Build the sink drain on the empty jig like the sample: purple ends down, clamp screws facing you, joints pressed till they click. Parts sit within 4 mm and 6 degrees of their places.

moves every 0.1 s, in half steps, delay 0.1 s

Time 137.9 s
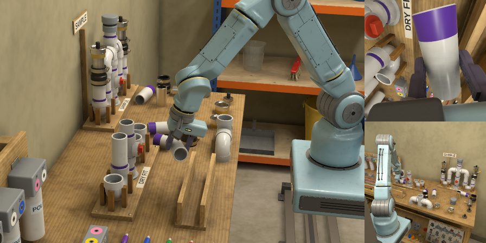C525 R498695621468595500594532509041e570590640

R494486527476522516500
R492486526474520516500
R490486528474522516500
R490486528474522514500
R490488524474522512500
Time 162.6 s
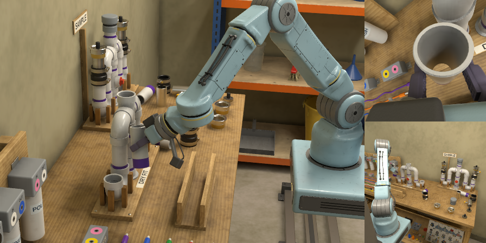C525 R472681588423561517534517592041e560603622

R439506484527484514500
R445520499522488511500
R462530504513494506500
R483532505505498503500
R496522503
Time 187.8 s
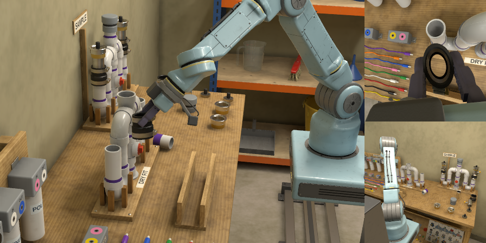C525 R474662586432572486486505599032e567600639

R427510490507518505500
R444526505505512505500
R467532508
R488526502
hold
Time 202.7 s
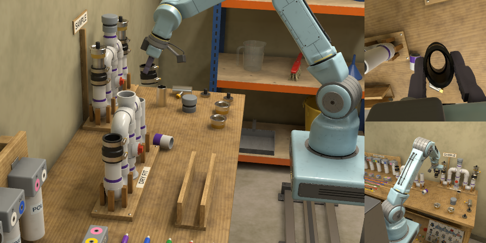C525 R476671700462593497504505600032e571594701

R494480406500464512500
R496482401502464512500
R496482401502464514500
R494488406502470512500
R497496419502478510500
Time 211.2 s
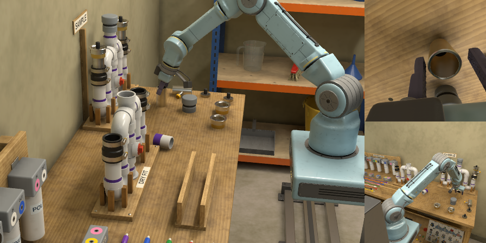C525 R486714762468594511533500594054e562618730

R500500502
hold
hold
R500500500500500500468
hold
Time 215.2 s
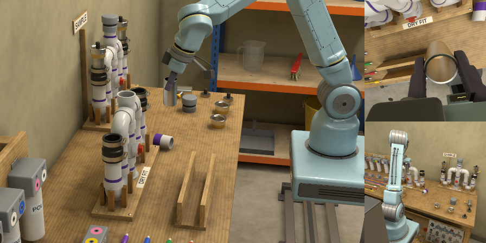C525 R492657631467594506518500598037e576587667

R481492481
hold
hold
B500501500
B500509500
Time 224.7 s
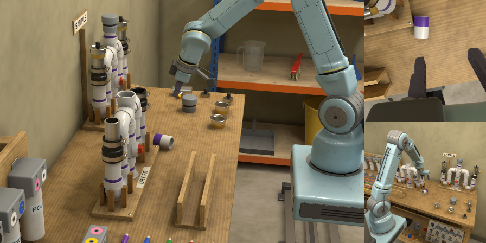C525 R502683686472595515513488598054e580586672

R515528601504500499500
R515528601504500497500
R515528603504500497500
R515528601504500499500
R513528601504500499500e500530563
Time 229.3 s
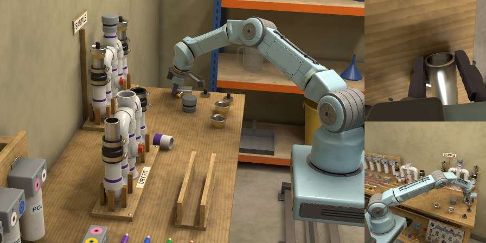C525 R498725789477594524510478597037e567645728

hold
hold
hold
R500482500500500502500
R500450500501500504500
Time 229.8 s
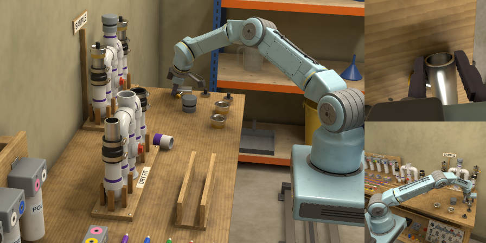C525 R498724789476594524510478597037e567644728

R496426487503504508500e522444488
R489420459507508515500e526414473
R483426436510508523500
R481434420511508527500
R479444412511508527500
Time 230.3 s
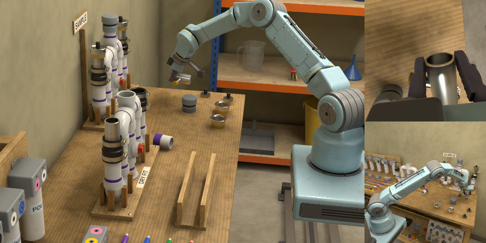C525 R495704777463587532520474594037e573622719

R479446410511508529500
R477450411509506529500
R477454413509504529500
R479454412509502531500
R479450408510500533500
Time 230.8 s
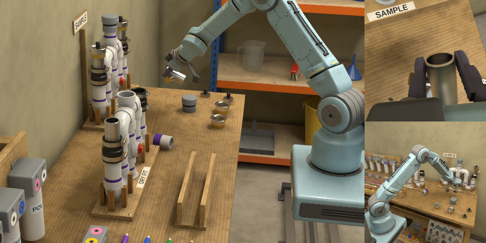C525 R489691752442570542532472590037e567602692

R479450408510498533500
R477450409510496535500e489472413
R479450412510494535500e501476435
R479452410508492535500
R479454408506492536500
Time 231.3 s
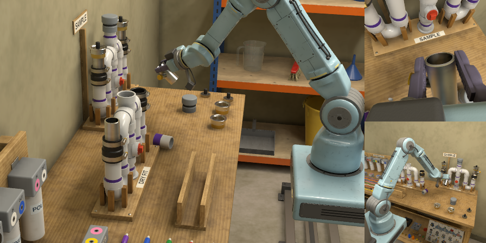C525 R484677728422544544537476590037e565594670

R479454410504490536500
R479452412502488534500
R479454412502486534500
R481454410502486534500
R481454412501484532500
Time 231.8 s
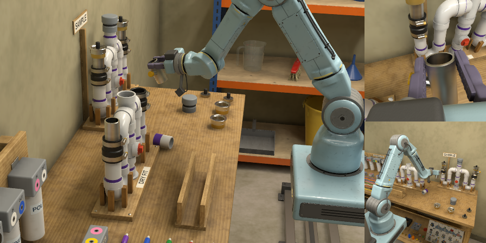C525 R478665703408515536534486593037e567591662

R483454412499484533500
R483454410497484533500
R483452408497482533500
R482452406497480531500
R483460412495482529500
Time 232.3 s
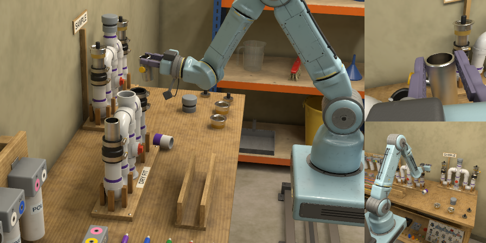C525 R473652678403486520521496598037e566591657

R487476419496486523500
R489498437496492515500
R494516464499496508500
R496520488
R498512498
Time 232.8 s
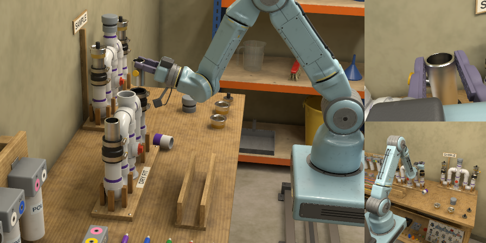C525 R471651664404474514514500599037e560594655

hold
R500500500
hold
R500502502
R500512502500498500500
R500516502
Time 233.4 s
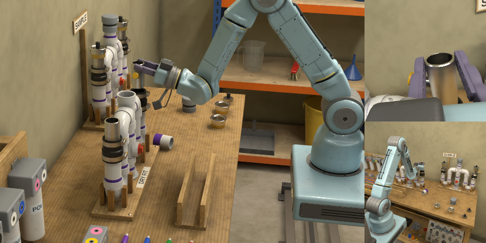C525 R471653664404475513514500599037e559595655

R500514502
R500512500
R500516500
R500518500
R500520500
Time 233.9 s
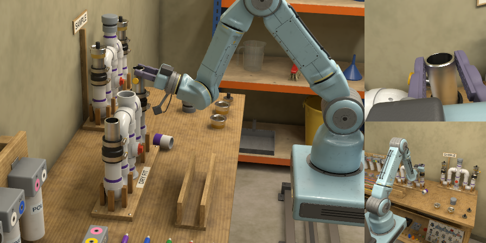C525 R471657665404475513513500599037e556598656

R500522500
R500522500
R500516500
hold
hold
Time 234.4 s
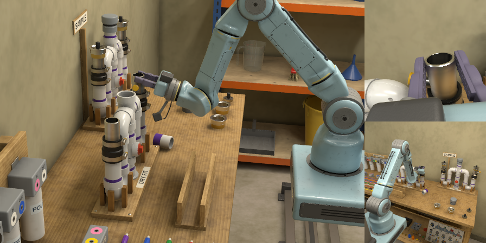C525 R471662665404474513513500599037e553601657

hold
R500500500500500500517
hold
hold
hold
hold
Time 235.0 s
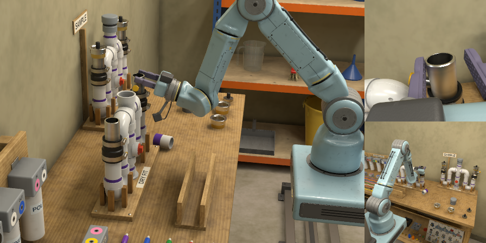C525 R471662664404474513513500599054e553601657

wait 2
R500498498
R499486496
R499466496502500498500
R500462498504500489500
R500478500506500475500
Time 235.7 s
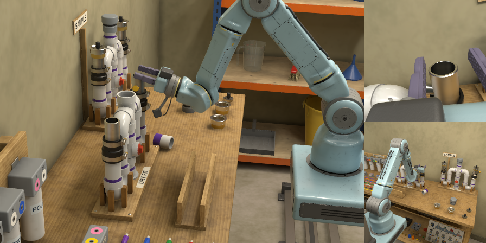C525 R471656664403478513513498599054e558596655

R498496500509500466500
R500502500510498464500
R500502498508498464500
R500502500508498464500
R500502498508496464500
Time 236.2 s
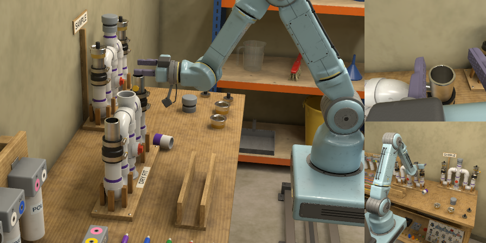C525 R470656664401509510509487599054e571587651

R502502500508496464500
R502502500508494464500
R504504499508494464500
R504502501508494464500
R504502499508492462500
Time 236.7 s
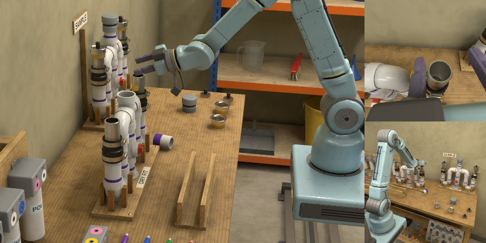C525 R471657663409541507497478597054e579583651

R502502500506492464500
R504502499505492469500
R504502501503492471500
R505500503503492469500
R504500501505490467500
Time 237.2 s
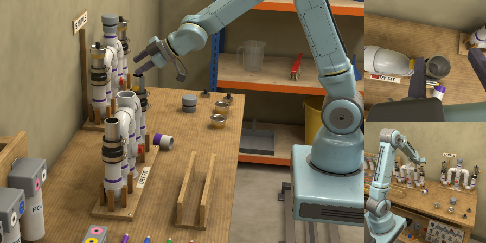C525 R472657664425566503483476596054e581583661

R506498499504488465500e490512538
R508498497502486465500
R508500497500486465500
R508498501500488465500
R508498501500486465500
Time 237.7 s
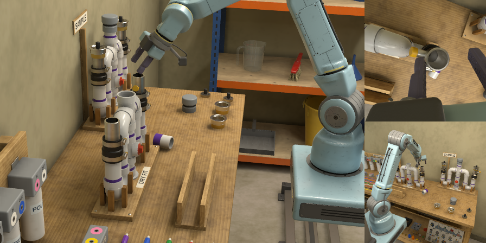C525 R474656664450587497464483592054e577587669

R508496499500486465500
R509494503500486464500
R511492502498486466500
R511492506497488472500
R511490506498490478500
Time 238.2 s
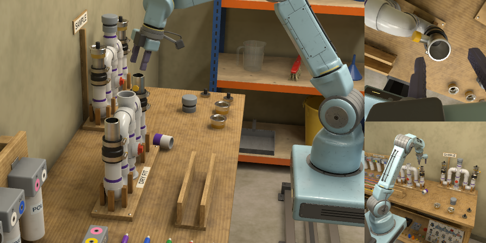C525 R476654664479597491449497586054e567593672

R507504505500494486500
R502522502
R498520500
hold
hold
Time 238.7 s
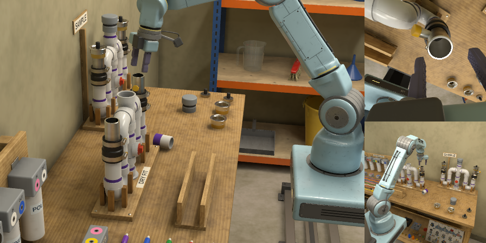C525 R477657665486599491447500585054e565595672

R500514498502500500500
R497528496
R493538495
R493540495
R494532499
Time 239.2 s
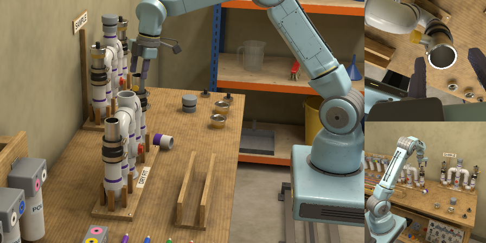C525 R476664664486599491447500585054e562597673

R495516505
R497506505
hold
hold
hold
R500500500500500498468
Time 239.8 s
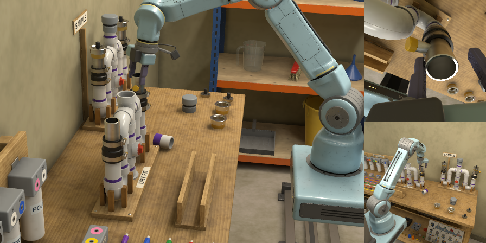C525 R475666664486599492447500585054e561598673

hold
hold
hold
hold
hold
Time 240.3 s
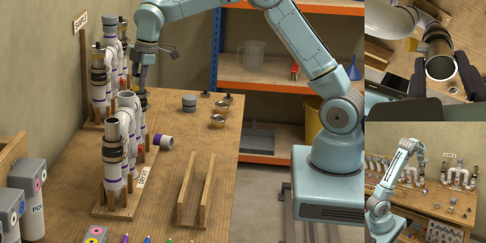C525 R475666664487599491447500585037e561598673

hold
hold
R500486500500502500500
R500462500498508502500
R500456500498518500500
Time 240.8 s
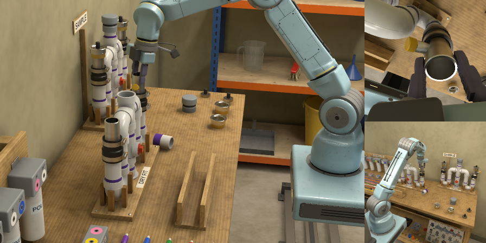C525 R475663664486599491449500586036e562597673

R500470500497528496500
R498486500497534494500
R500492502497536492500
R502494500497538492500
R500494500499538494500
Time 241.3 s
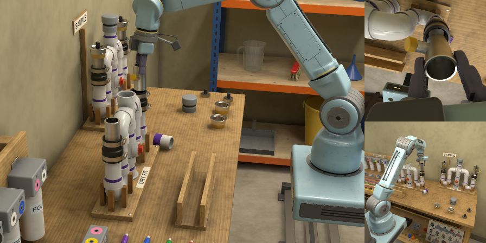C525 R475658665488599492479505598036e562596669

R502492500499536494500
R500494502499536494500
R500494502499536494500
R500494500499536494500
R500494500499536494500
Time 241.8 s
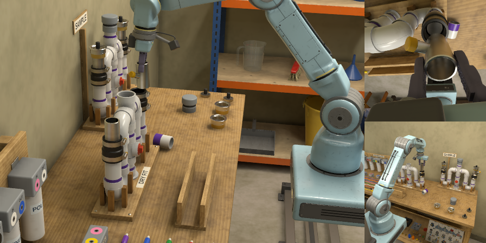C525 R475656665492600495514506599036e560596666

R500494502499538494500
R500494500499538494500
R500494500499538496500
R500494502501536496500
R500492502501536496500
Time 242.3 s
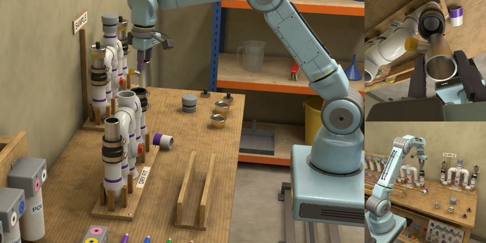C525 R475655665495600497548505588036e559597663

R498494502501538496500
R499496504501538496500
R499494504501536496500e492506499
R499494504501536496500
R498496502501536496500
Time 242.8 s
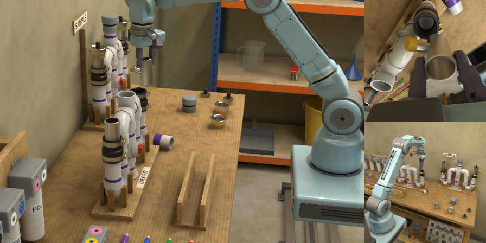C525 R475653666498600499576502565036e557598661

R498496502501536496500
R498498502502528498500
R498498502500514498500
R500498500
R500500500500500500500
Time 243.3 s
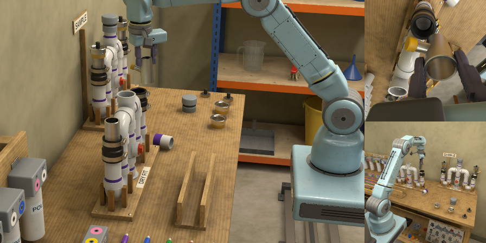C525 R475652666501600500588499548036e555599660

hold
hold
R498498502502516498500
R499496504504532497500
R499496504504538497500
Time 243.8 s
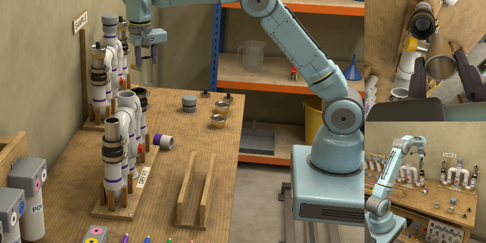C525 R474652667502600501593498538036e555600659

R499496504502538498500
R497498505502536498500
R497498505504536497500
R499496504506538497500
R497496505506538497500
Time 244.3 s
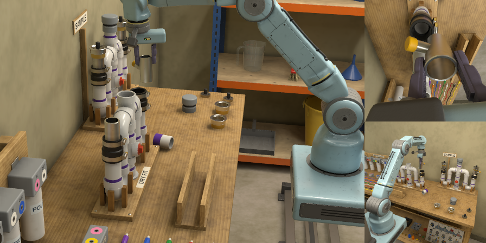C525 R474651668505600503600495502036e552602657

R497496505504536497500
R497498507504536497500
R497498507504536499500
R497498505506538499500
R499498504506538497500
